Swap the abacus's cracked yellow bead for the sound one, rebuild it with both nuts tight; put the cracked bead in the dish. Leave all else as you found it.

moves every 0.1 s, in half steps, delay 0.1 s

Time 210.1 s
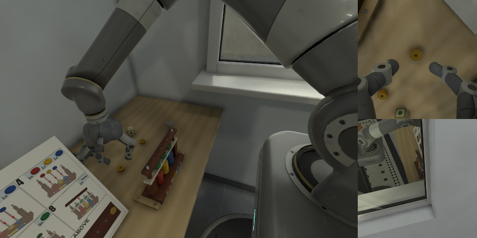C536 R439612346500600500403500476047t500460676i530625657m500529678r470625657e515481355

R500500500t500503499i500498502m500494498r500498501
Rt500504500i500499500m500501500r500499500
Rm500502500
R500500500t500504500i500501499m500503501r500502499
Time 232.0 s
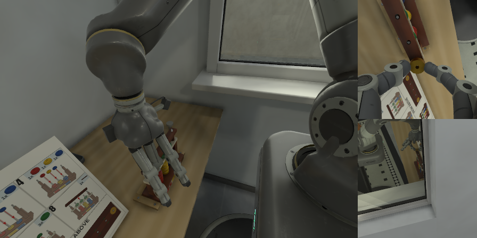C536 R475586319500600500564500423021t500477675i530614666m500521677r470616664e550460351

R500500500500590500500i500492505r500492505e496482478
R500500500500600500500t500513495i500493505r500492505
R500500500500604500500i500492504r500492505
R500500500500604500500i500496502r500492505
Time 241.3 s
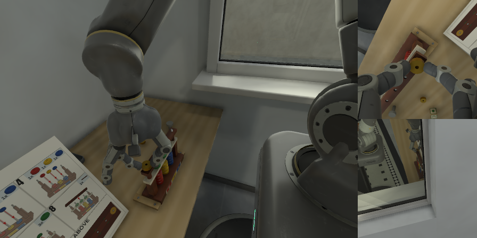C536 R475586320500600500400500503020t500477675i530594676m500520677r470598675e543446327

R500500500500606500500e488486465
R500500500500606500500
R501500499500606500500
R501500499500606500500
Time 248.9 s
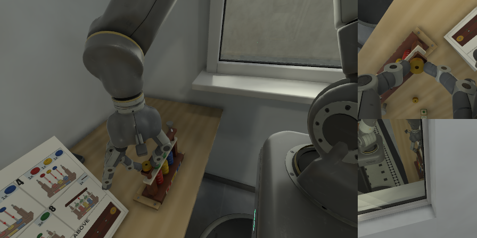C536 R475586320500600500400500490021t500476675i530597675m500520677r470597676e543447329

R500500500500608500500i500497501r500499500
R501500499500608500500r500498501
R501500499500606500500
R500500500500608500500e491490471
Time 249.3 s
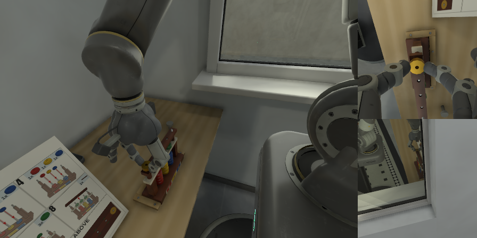C536 R475586320500600500425500567021t500476675i530595676m500520677r470595676e541444321

R500500500500608500500
R500500500500602500500
R500500500501586501500
R500500500501562501500
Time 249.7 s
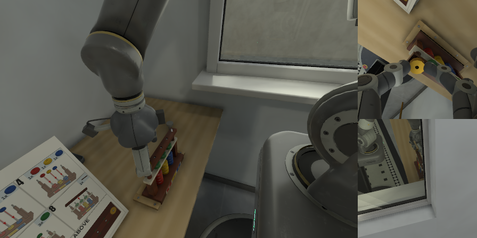C536 R475586320500600500492500600021t500476675i530595676m500520677r470595677e539442315

R501500499500532500500
hold
hold
R500500500500516500500
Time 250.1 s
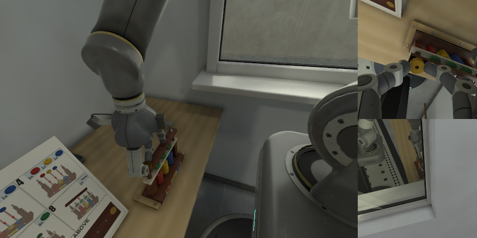C536 R475586320500600500506500600021t500476675i530595676m500520677r470595677e539442314

R500500500500534500500
R500500500500550500500e498498496
R500500500500560500500
R500500500500564500500
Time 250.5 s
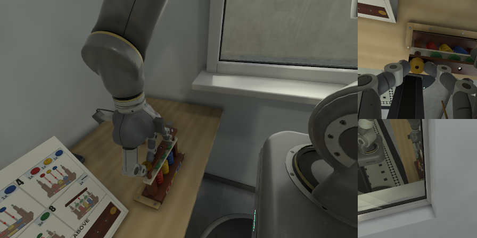C536 R475586320500600500540500592021t500476675i530595676m500520677r470595677e538442312

R500500497500562500500
R500500497500554500500
R500500500500542500500
R500500500500524500500
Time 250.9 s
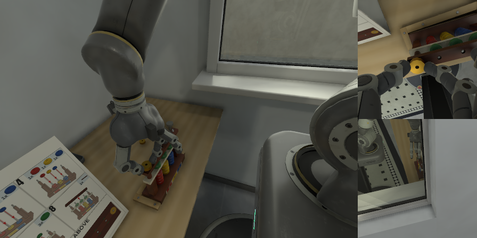C536 R475586320500600500573500569021t500476675i530595676m500521678r470595677e537441310

hold
hold
R500500497500512500500
R500500497500526500500
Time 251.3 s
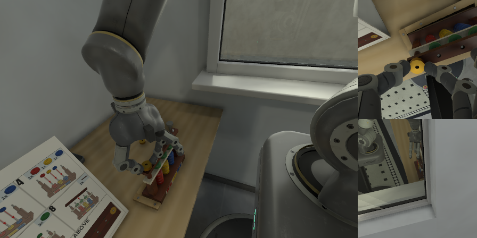C536 R475586320500600500577500564021t500476675i530595676m500521678r470595677e537441309

R500500500500538500500
R500500500500544500500
R499502501500540500500
R500502503500530500500
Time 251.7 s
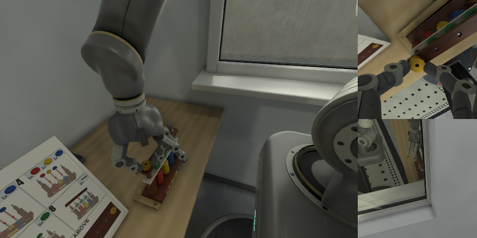C536 R475586319500600500592500540020t500476675i530595676m500520677r470595677e537441308

R500500503500518500500
hold
R500502506
hold
R500500500
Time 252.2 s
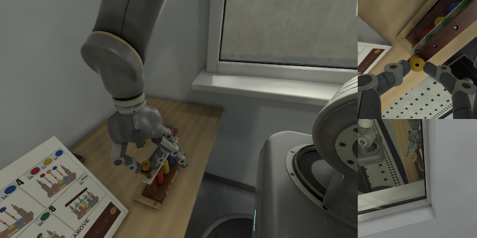C536 R475586319500600499594500533020t500476675i530595676m500520677r470595677e536441307

hold
hold
hold
R500500500
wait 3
R499500501500500500500t500512496m500481493
R499500504500498500500t500506498m500491497
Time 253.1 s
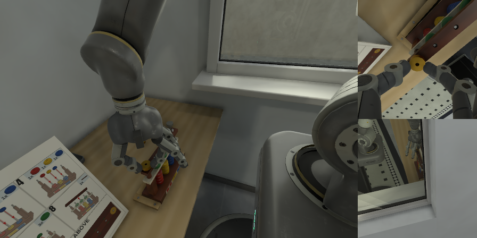C536 R475586319500600500594500533020t500477675i530595676m500520677r470595677e536441307

R500502506t500499500m500500501
R500502506500496500500t500498500m500501500
R500498506t500498500m500503500
R500488503500502500500t500497500m500504500
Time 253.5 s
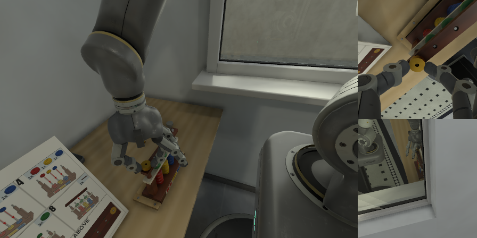C536 R475586319500600500594500535024t500474675i530595676m500522678r470595677e537441307

R500476500500506500500t500495500i500510495m500506500r500510495
R499472504501500499500t500496500i500519489r500517491
R496474513501488499500i500520488m500504500r500521487
R489486530500466500500i500518488r500518487
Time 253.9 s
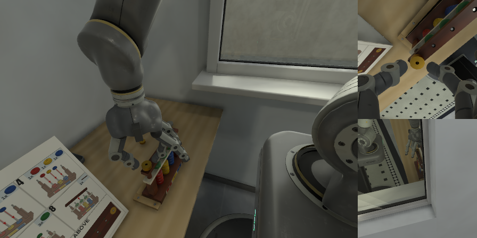C536 R475581320500600500594500535034t500470675i530608669m500527678r470607670e540439304

R483496549500444500500i500511492
R477500565500428500500i500508494r500508493
R474500574500418500500
R473500578500412500500e491522564
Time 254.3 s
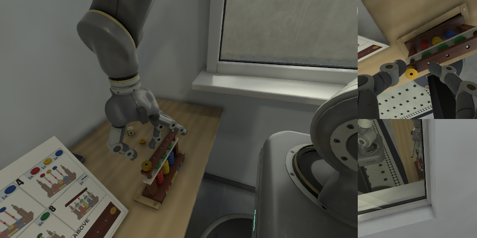C536 R471580332500600500569500573036t500470675i530623659m500529678r470622659e537442313

R473500578500410500500i500501499r500502499
R473500581500410500500
R472500579500408500500
R473502578500408500500
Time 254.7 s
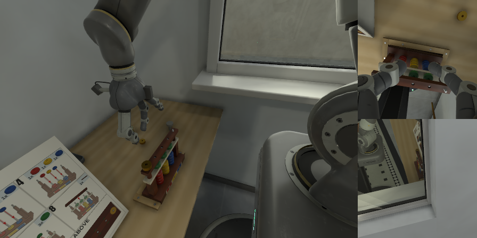C536 R465580349500600500506500600036t500470675i530624657m500529678r470625657e536448328

R474506576501410501500e501538568
R474514574501408501500
R476522572500406500500
R477532565500404500500
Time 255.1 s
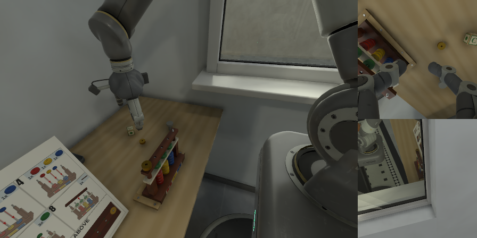C536 R459582366500600500440500580036t500470675i530625657m500529678r470625657e535458343

R481544558501404501500
R484558550501404501500e494560564
R485572543501404501500
R488582532501412501500
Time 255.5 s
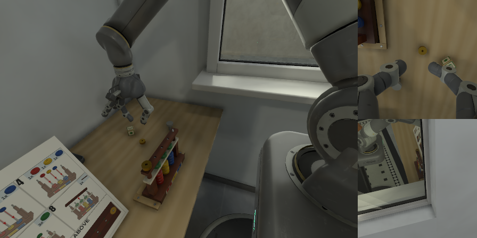C536 R455593378500600500402500518036t500470675i530625657m500529678r470625657e533471357

R492586517501424501500
R496572507501442501500
R500548503500464500500
R500524500501482501500
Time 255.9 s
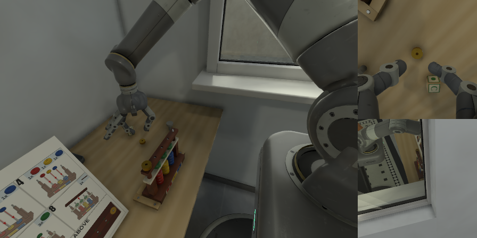C536 R453610382500600500406500467036t500470675i530625657m500529678r470625657e530482364

R501508499501494501500
R501502499
hold
hold
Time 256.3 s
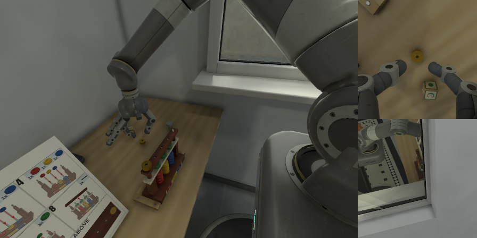C536 R453612382500600500407500462036t500470675i530625657m500529678r470625657e530483365

R500510500500496500500
R500524500500492500500e498520511
R500538500500492500500
R499542501500492500500
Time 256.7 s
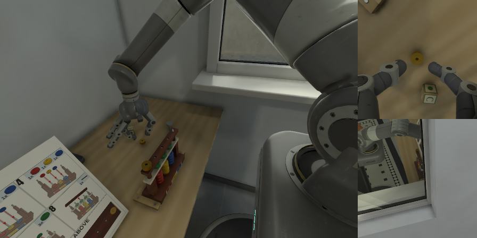C536 R453618382500600500410500457036t500470675i530625657m500529678r470625657e529486366

R500536500
R500528500
R500514500
hold
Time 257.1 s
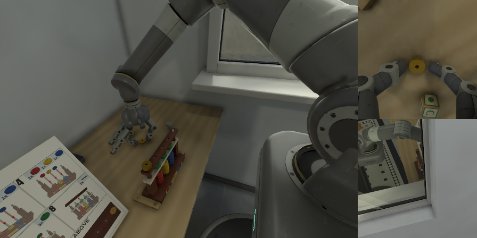C536 R453623382500600500410500456036t500470675i530625657m500529678r470625657e527490368

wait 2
Rt500503500m500496500
Rt500511500m500489500
Rt500502500i500499501m500496499r500499501
Rt500501501i500500499m500498500r500499500
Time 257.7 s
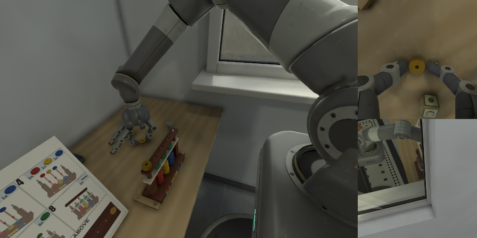C536 R453623382500600500410500456026t500474676i530625657m500523678r470625657e527490368

Rt500501500i500499500m500496499
Rt500505499i500496503m500491498r500497503
Rt500509497i500495505m500486495r500494505
Ri500493506r500492506
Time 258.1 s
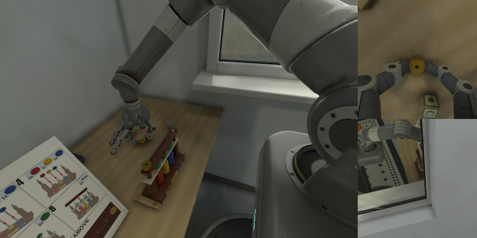C536 R453623382500600500410500456024t500474676i530622659m500522678r470623658e527490368

Rt500509497i500492506m500487496r500490508
R500490500i500492506r500494504
R500476500i500492505r500497502
R500454500500492500500i500492505
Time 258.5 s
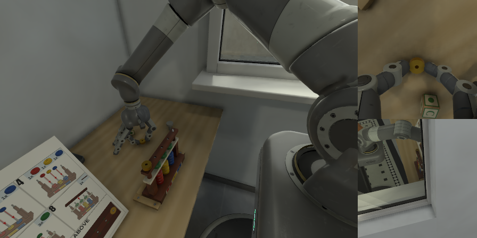C536 R453622382500600500410500456023t500475676i530613666m500521678r470608670e527488367

R500434500500484500500i500492505r500502499
R500412500500472500500i500492505e532458486
R501398499500462500500i500492505
R510394495500456500500i500492504
